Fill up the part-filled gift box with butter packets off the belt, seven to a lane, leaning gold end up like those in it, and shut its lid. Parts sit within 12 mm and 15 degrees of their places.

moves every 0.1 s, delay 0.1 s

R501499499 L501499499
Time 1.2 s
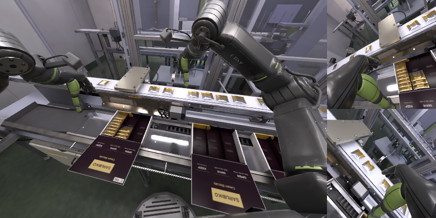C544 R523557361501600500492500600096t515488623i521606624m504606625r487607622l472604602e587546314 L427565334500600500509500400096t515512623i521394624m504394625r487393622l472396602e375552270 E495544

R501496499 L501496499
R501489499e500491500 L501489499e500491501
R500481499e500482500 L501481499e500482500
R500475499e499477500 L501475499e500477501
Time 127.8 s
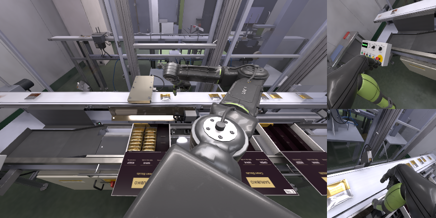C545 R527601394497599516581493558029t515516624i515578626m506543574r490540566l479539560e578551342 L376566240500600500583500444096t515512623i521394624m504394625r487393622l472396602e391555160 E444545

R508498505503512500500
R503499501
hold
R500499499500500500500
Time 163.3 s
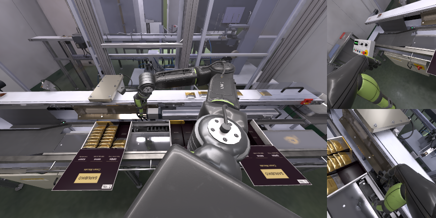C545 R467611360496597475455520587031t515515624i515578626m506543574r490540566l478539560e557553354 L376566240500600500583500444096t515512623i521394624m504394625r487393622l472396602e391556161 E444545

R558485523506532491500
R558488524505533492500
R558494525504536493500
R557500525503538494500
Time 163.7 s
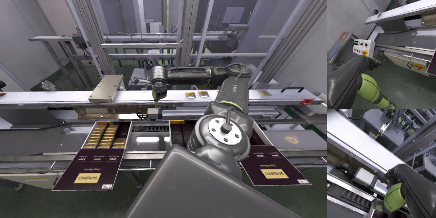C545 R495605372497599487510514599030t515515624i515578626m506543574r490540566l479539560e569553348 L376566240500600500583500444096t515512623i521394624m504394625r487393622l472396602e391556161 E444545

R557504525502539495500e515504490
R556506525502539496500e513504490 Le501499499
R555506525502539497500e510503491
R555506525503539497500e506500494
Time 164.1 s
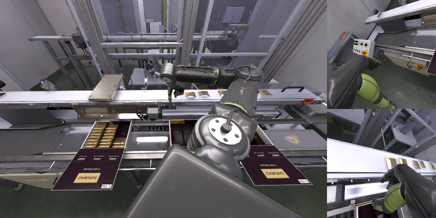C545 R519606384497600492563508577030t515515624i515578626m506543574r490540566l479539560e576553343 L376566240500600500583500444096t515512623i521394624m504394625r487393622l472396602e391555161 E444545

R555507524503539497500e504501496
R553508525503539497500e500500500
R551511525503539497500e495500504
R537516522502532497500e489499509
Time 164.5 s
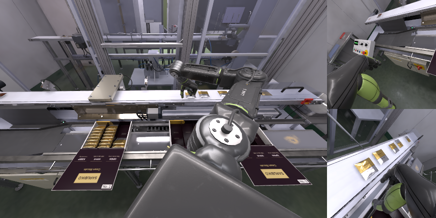C545 R542610395498600498596503529030t515515624i515578626m506543574r490540566l479539560e578554341 L376566240500600500583500444096t515512623i521394624m504394625r487393622l472396602e391555160 E444545

R519521517501522498500e484500512
R506516510501512498500
R501506502
hold
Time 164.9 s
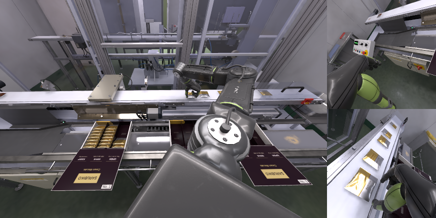C545 R551617401501600500600499500030t515516624i515578626m506543574r490540566l479539560e573554345 L376566240500600500583500444096t515512623i521394624m504394625r487393622l472396602e391555160 E444545

hold
hold
hold
hold
R498499499
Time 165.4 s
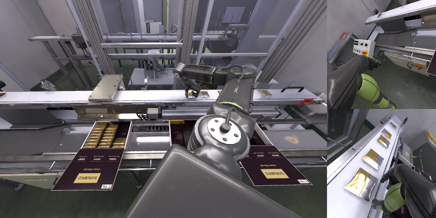C545 R550617401501600500600499501030t515516624i515578626m506543574r490540566l479539560e573554345 L376566240500600500583500444096t515512623i521394624m504394625r487393622l472396602e391555160 E444545

hold
hold
hold
R502499497500501501500
R504501495500502501500
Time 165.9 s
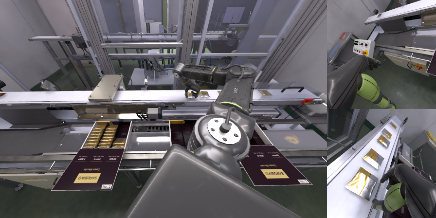C545 R550617401501600500600499501030t515515624i515578626m506543574r490540566l479539560e573554346 L376566240500600500583500444096t515512623i521394624m504394625r487393622l472396602e391555160 E444545

R503503496500502500500
R501505498
R500504500
R500503502
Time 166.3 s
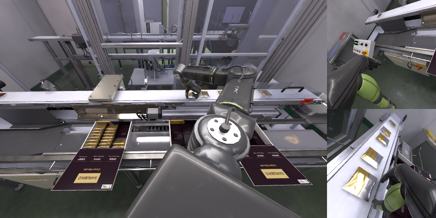C545 R551619400500600500600500498030t515515624i515578626m506543574r490540566l479539560e573554345 L376566240500600500583500444096t515512623i521394624m504394625r487393622l472396602e391555160 E444545

R500501504
R500499506
R500498511500499500500
R500498516
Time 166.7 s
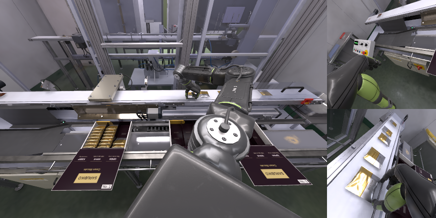C545 R551620402500600500600500498030t515516624i515578626m506543574r490540566l479539560e572554346 L376566240500600500583500444096t515512623i521394624m504394625r487393622l472396602e391555160 E444545

R500499518
R499499518
R500498518
R500498517501499500500
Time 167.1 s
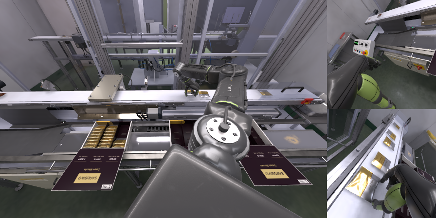C545 R551620410500600499600500499030t515516624i515578626m506543574r490540566l479539560e566554349 L376566240500600500583500444096t515512623i521394624m504394625r487393622l472396602e391555160 E444545

R500499511
R500499506
R500500502
R501502499500500500500
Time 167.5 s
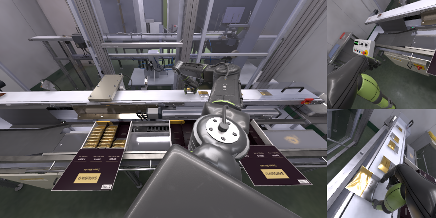C545 R551620416500600500600500500030t515516624i515578626m506543574r490540566l479539560e562554352 L376566240500600500583500444096t515512623i521394624m504394625r487393622l472396602e392555160 E444545

hold
hold
Ri500500499
hold
R500501498t499495500i500506500
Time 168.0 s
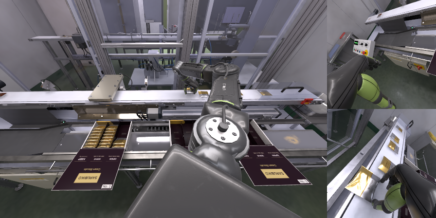C545 R551620416500600500600500500030t515515624i515578626m506543574r490540566l479539560e562554352 L376566240500600500583500444096t515512623i521394624m504394625r487393622l472396602e392555161 E444545

R500497498t499481499i500518500
R500492498t499477499i500517500
R501489501t500486499
R500489505t500498500
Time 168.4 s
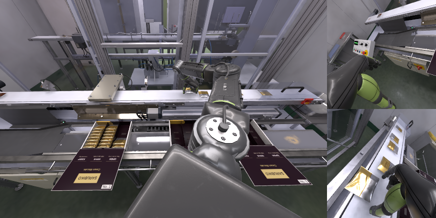C545 R551619416500600500600500500053t514500624i515593625m506543574r490540566l479539560e562554352 L376566240500600500583500444096t515512623i521394624m504394625r487393622l472396602e391555160 E444545

R499492512i500500501
R500496518t500503501
R500498522500500499500i500499500e475498512
R499499523
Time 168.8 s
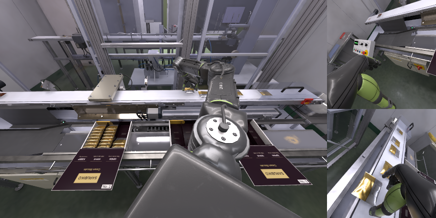C545 R551617421500600500600500500057t514498624i515596626m506543574r490540566l479539560e558554354 L375566240500600500583500444096t515512623i521394624m504394625r487393622l472396602e391555160 E444545

R499499521
R500501516
R500504511
R500507506
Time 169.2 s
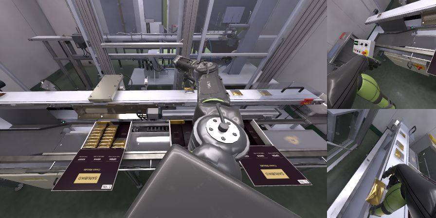C545 R551618431501600499600499500055t515499625i515595625m506543574r490540566l479539560e545555358 L376566240500600500583500444096t515512623i521394624m504394625r487393622l472396602e392555160 E444545

R500508502
R500508500
R501505499
hold
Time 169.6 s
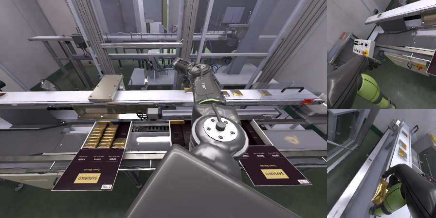C545 R551621433501600500600499500055t515499625i515595625m506543574r490540566l479539560e540557359 L376566240500600500583500444096t515512623i521394624m504394625r487393622l472396602e392555160 E444545

Rt501500500
Rt500505500i500494500
Rt500511500i500489500
Ri500495500
Rt500510500i500495500
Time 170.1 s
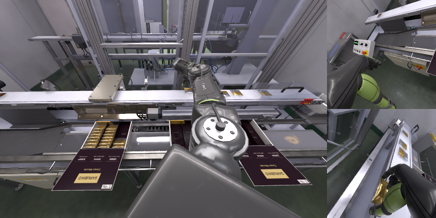C545 R551622433500600500600500500051t514500624i515589625m506543574r490540566l479539560e540558359 L376566240500600500583500444096t515512623i521394624m504394625r487393622l472396602e392555160 E444545

Rt500501500
Rt501502500i501493500m500500498r500501498l500500498
Rt501504500i501493500m500500497r500500497
R500497498m500500497l500500497
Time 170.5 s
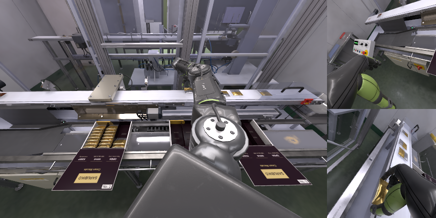C545 R552621433500600500600500500047t514503624i515586625m506543574r490540565l479539559e540558359 L376566240500600500583500444096t515512623i521394624m504394625r487393622l472396602e392555160 E444545

R500493498t501506500i500495500m500500497r500500497
R500486493
R501481487t500506501m500500498l500501498
R502481481
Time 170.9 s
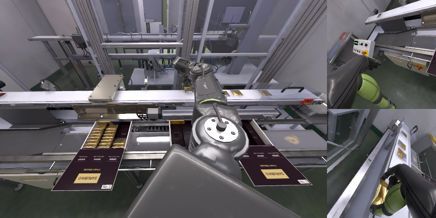C545 R551619432501600500600499500046t515503624i515585625m506544570r491540561l479539556e543556358 L376566240500600500583499444096t515512623i521394624m504394625r487393622l472396602e392555160 E444545

R501485479
R500491486
R500496494500500500500
hold
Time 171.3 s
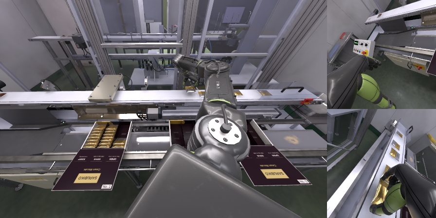C545 R551613425501600500600499500046t515503625i515585625m506544569r491540561l479540555e554553355 L376566240500600500583500444096t515512623i521394624m504394625r487393622l472396602e391555160 E444545

R500499499
R500498497500499500500
R501494487501495500500
R501490475502491500500
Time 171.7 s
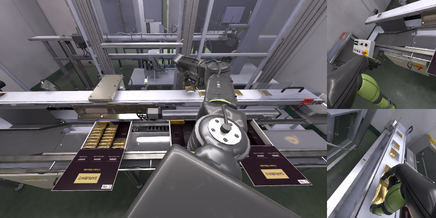C545 R551613424501600500600499501046t515503625i515585625m506544569r491540561l479540555e555553355 L376566240500600500583499444096t515512623i521394624m504394625r487393622l472396602e392555160 E444545

R498487464502485501500
R493485459502481501500
R483486461501476501500
R465489468499469501500
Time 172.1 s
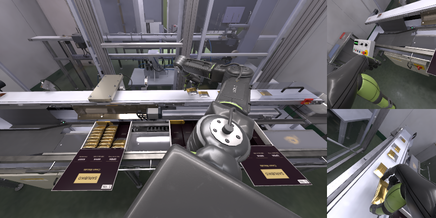C545 R550609411500600503598499521046t515503625i515585625m506544569r491540561l479540555e572554346 L376566240500600500583500444096t515512623i521394624m504394625r487393622l472396602e391555160 E444545

R451492476497465501500e504504495
R445493480496464501500
R444493482495463501500
R444493481495463501500
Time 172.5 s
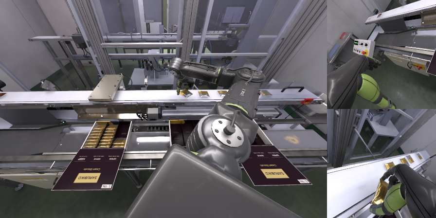C545 R531605400498600500576502565046t515503625i515585625m506544569r491540561l479540555e577554342 L376566240500600500583500444096t515512623i521394624m504394625r487393622l472396602e391555161 E444545

R445494480496463501500
R445494481496463501500
R446495480496464502500
R446499476496464504500t499505500r499501500
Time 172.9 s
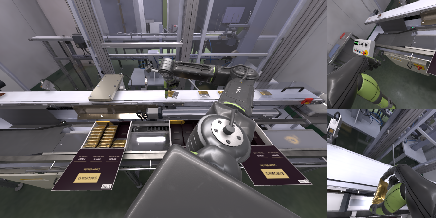C545 R510603393499600493536507593046t515503625i515585625m506544569r491540561l479540555e572553346 L376565240500600500583500444096t515512623i521394624m504394625r487393622l472396602e391555161 E444545

R448504472495465506500
R452510468494467508500
R454514465493468510500
R455516464492468510500
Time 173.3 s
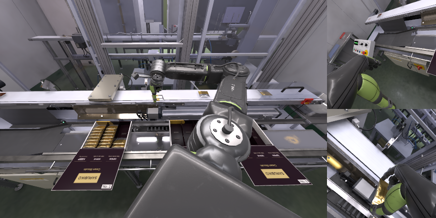C545 R485605381498599485477514596046t514503624i515585625m506544569r490541561l478540555e567552350 L376566240500600500583500444096t515512623i521394624m504394625r487393622l472396602e392555161 E444545

R455516464492469510500e482498509
R454516464493469510500e476496511 Le500498498
R454516465493469510500e471498512 Le499499499
R454516465493469510500
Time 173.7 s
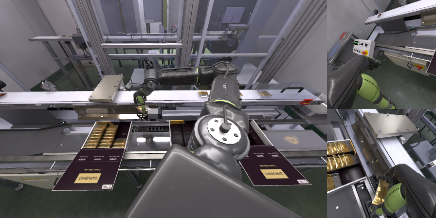C545 R464613365495596472433518572046t514503624i515585625m506544569r490541561l478540555e559553354 L376567240500600500583500444096t515512623i521394624m504394625r487393622l472396602e392555160 E444545

R455516465492469510500
R455517465491469510500
R461523469488473510500
R476531477481479510500
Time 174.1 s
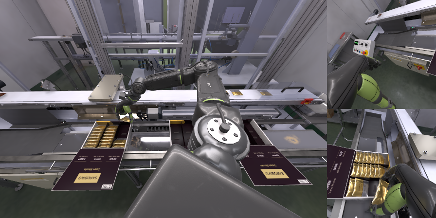C545 R444619349498591459406512531046t514503624i515585625m506544569r490541561l478540555e541554359 L376566240500600500583500444096t515512623i521394624m504394625r487393622l472396602e392554160 E444545

R488535484476485510500
R496532489477491509500
R500525493482494506500
R501512497490497503500
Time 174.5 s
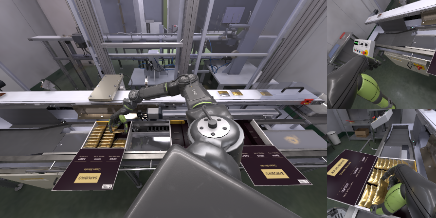C545 R437632341500574433400503504046t514503624i515585625m506544569r490541561l478540555e529570358 L376566240500600500583500444096t515512623i521394624m504394625r487393622l472396602e392554160 E444545

R501503498
hold
hold
hold
